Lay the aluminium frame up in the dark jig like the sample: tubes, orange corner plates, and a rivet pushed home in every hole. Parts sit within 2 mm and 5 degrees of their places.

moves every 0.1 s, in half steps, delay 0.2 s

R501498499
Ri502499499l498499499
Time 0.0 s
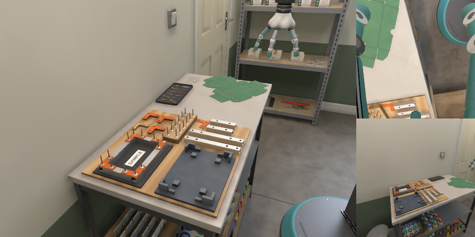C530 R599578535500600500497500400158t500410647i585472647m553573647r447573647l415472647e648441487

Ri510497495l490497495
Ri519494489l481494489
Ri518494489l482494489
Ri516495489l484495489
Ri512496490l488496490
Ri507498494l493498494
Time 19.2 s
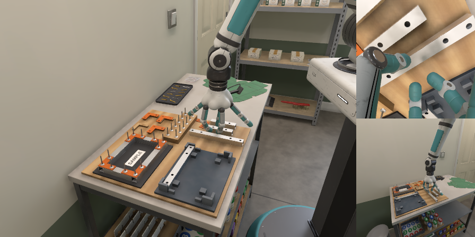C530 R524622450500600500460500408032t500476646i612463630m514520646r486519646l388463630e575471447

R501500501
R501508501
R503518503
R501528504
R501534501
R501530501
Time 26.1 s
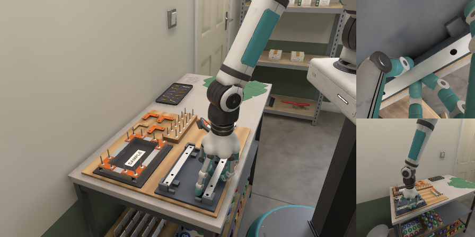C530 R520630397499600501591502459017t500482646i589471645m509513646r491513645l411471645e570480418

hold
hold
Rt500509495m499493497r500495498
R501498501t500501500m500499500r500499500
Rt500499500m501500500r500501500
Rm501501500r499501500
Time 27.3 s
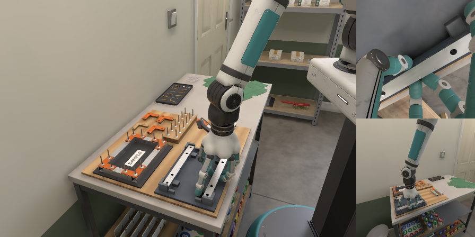C530 R520630397499600501591502459024t500478646i589471645m511516646r488515645l411471645e570480418

R501452504500510500500i516495491m501502500r500501501l482494489
R503440511500524500500i516495490l482494488
R506438528500536500500i512496491r500501501l488496491
R509444548499544499500l492497493
R511464566499548499500i507498494
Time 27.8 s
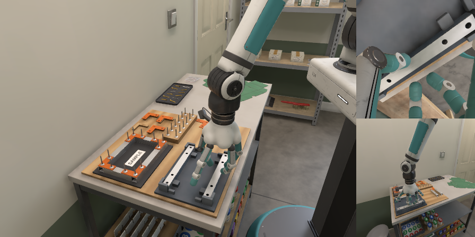C530 R520618399499600501586502449031t500476646i606466635m514519646r486519646l394466635e577472422

R511484580500550500500i507498494
R512496583500550500500
R514498583500548500500i503499497l499500499
R514500583500548500500
R513500585500548500500
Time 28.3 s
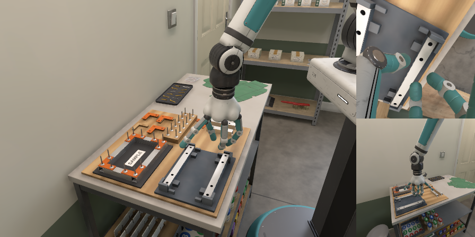C530 R523612418499600500554501416032t500476646i613464629m514519646r486519647l388463630e582467433

R514500586500548500500
R514500583500548500500
R514504583501550499500
R512508583501550499500
R511514580500546500500
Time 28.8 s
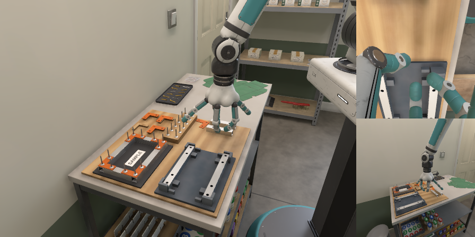C530 R526613441499600500510500400032t500476646i613463629m514519646r486519647l387463629e583465443

R513520573500544500500
R511528558501538499500
R508532541501532499500
R505530524501524501500
R504522510501516501500
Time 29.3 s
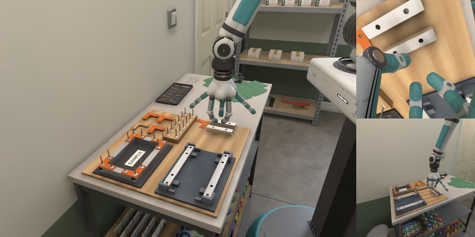C530 R529618459500600499472500404032t500476646i613463629m514519646r486519647l387463629e580468450

R503510503
R501502501500502500500
hold
hold
R503508500
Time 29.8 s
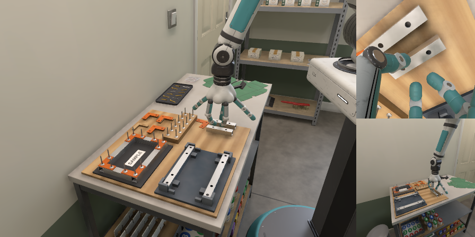C530 R529623462500600500459500409032t500476646i613463629m514519646r486519647l387463629e576471453

R503518500
R501530501
R501536501
R501530501
R501520501
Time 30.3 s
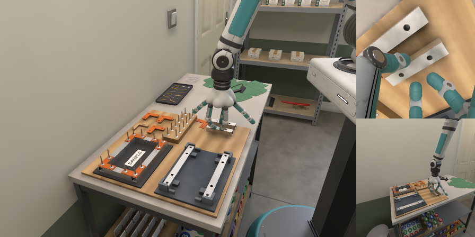C530 R529629462500600500459500409032t500476646i613463629m514519646r486519647l387463629e572474454

R503510500
hold
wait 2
R501498501t500503500m499498501r502497500
Rt500505500m498497501r503496500
Rr503496500
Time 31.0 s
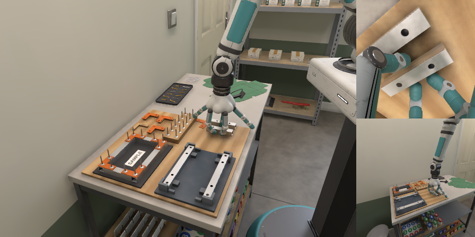C530 R529632462500600500459500409031t500476646i613463629m514519646r487519647l387463629e570476454

R501498501t500505500m497495500r503495500
Rt500505500m497495500r503495500
Rt500503500m497495499r503495499
Rt500501499m499498499r501498499
Rt500507496i497501502m496495496r504494496l502501502
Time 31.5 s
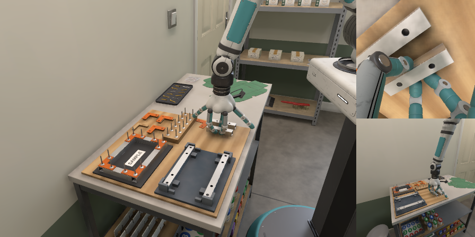C530 R529632462500600500459500409020t500482647i613463629m511515648r490515648l387463629e570476454

Rt500513492i494502505m494491493r507490493l505502504
Rt500516491i494502505m492489493r508488492l506502505
R501492501i494502505m494490494l506502505
R501484501i494502505m495490495r506488493l506502505
R501470499i494502505r505488493l506502505
